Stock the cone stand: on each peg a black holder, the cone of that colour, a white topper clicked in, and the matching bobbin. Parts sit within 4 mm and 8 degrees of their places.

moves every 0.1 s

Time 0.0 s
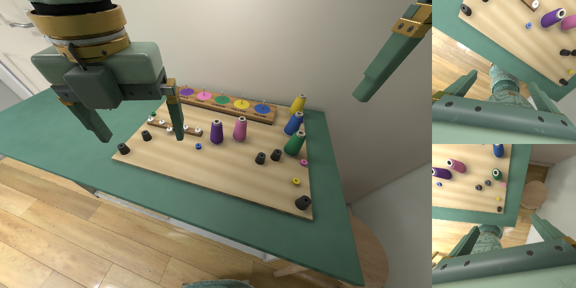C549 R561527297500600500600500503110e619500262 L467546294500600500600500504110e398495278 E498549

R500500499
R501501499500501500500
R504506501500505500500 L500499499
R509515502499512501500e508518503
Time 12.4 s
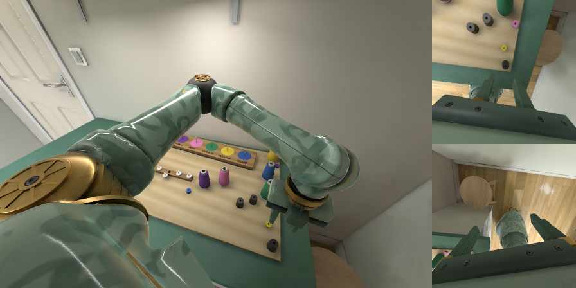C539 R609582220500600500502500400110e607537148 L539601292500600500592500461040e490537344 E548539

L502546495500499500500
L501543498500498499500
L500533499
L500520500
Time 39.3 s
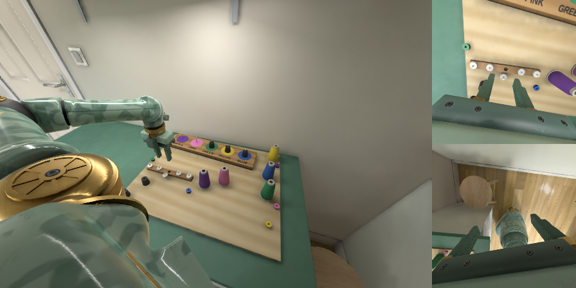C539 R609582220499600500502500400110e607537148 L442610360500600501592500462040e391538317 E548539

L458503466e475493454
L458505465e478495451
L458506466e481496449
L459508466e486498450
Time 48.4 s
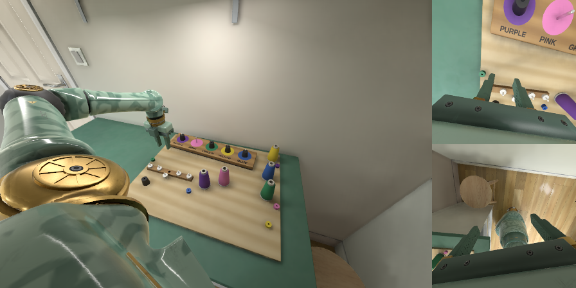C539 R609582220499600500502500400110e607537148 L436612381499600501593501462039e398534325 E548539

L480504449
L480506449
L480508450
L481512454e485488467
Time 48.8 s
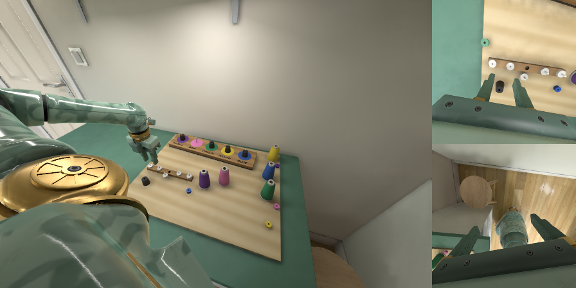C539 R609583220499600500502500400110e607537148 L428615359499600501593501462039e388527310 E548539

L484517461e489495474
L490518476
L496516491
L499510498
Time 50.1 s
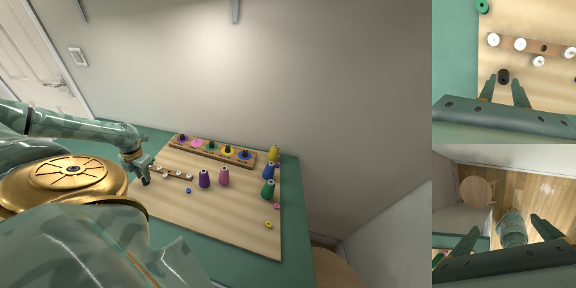C539 R609582220499600500502500400110e607537148 L424626348500600500593500462033e386527305 E548539

L499512500
L500507499
hold
hold
hold
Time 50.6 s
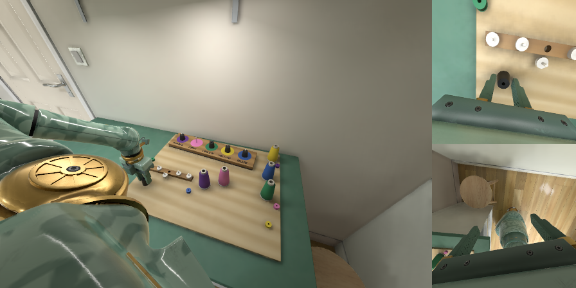C539 R609582220500600500502500400110e607537148 L424628348500600500593500462033e387528307 E548539

L499500500500500500467
hold
hold
hold
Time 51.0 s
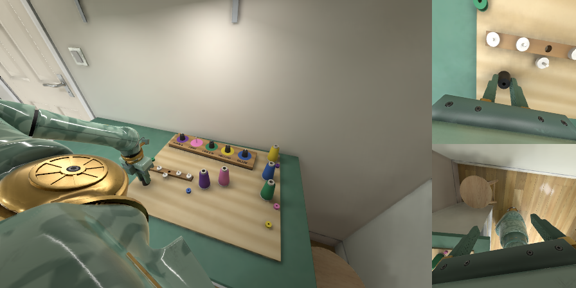C539 R609582220500600500502500400110e607537148 L424628348500600500593500462026e387528307 E548539

L500496500
L501489500
L504479503e497496493
L508469509e498495494
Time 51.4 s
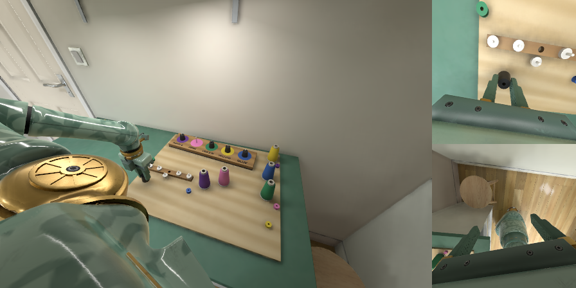C539 R609582220500600500502500400110e607537148 L425622349500600500593500462026e386527305 E548539

L514466518e502496503
L521470527
L526477533
L528483535
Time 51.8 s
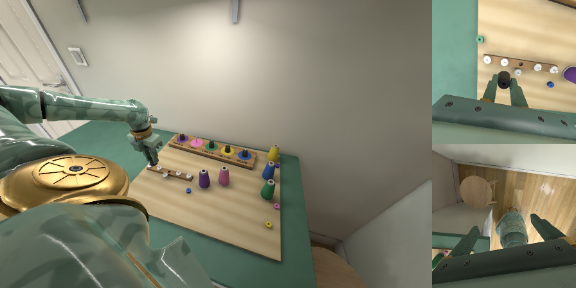C539 R609582220500600500502500400110e607537148 L434610361499600499593500462026e389527311 E548539

L529487537
L529490538
L530493538
L530495538
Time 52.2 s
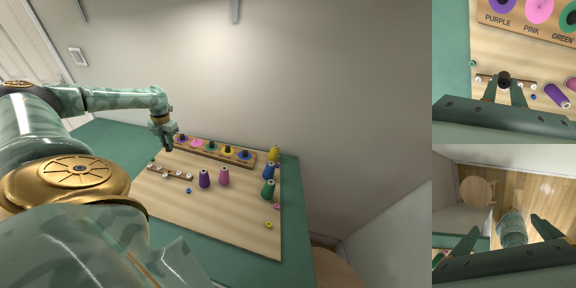C539 R609582220500600500502500400110e607537148 L447606378499600499593500462026e399533325 E548539

L530497538
L530498539
L530499539
L529500538e540519525
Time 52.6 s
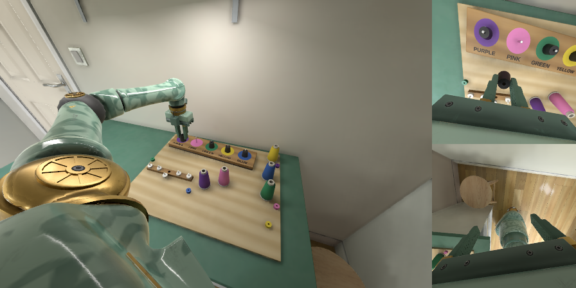C539 R609582220500600500502500400110e607537148 L460606395499600499593500462026e413544338 E548539

L529502537
L528504537
L522507529
L513509517
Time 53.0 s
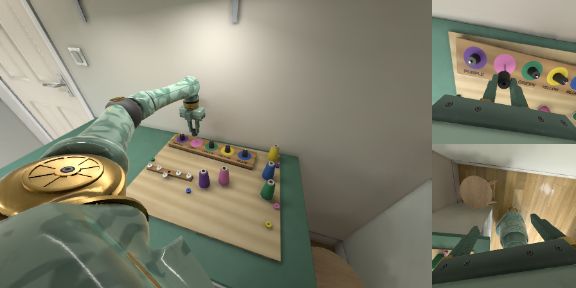C539 R609582220500600500502500400110e607537148 L471608409499600499593501462026e433550347 E548539

L504509508
L500507503
L499504501
L500503500
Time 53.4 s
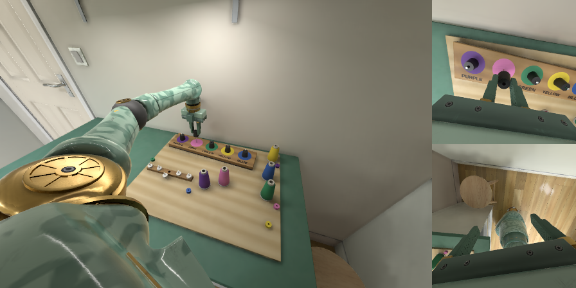C539 R609582220500600500502500400110e607537148 L471611410499600500593501462026e436552348 E548539

hold
hold
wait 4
L499502499
L499504499
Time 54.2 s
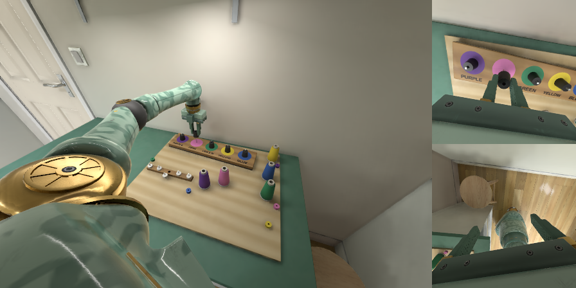C539 R609582220499600500502500400110e607537148 L471612410499600500593501462026e436552348 E548539

L499505499
L499506499
L500510500
L500514500
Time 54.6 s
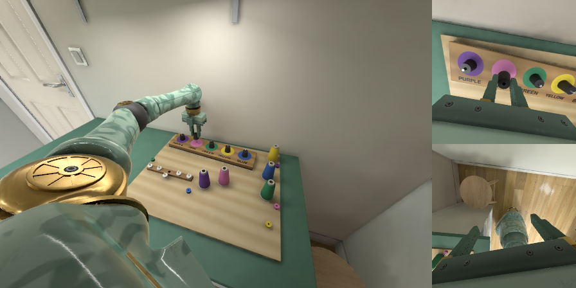C539 R609582220500600500502500400110e607537148 L471616410499600500593501462026e436553348 E548539

L500517500
L500517500
L500513499
L499508499
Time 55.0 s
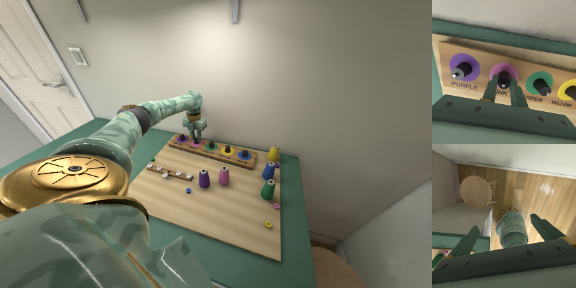C539 R609582220499600500502500400110e607537148 L471623410499600500593501462026e438556347 E548539

L500503500
hold
hold
L500501500500500500524
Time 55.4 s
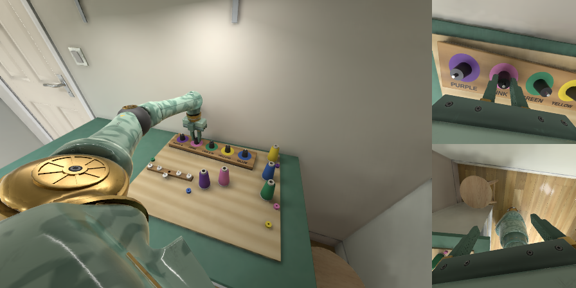C539 R609582220500600500502500400110e607537148 L471623410499600501593501462026e438556348 E548539

hold
hold
hold
L499498499
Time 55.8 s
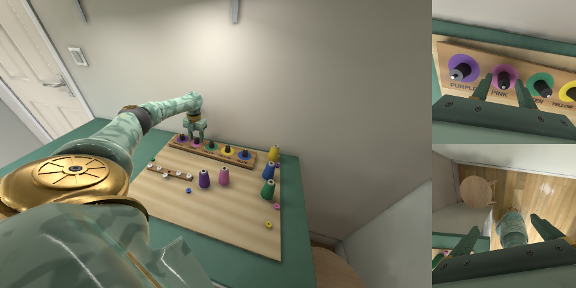C539 R609582220499600500502500400110e607537148 L471623410499600500593501462050e438556347 E548539

L499492499
L500484500
L502472499
L507463495
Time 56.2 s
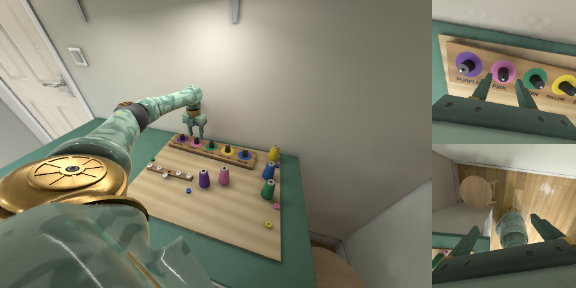C539 R609582220500600500502500400110e607537148 L472614410499600501593501462050e436554348 E548539

L519467487
L532477479
L539486475
L541490473
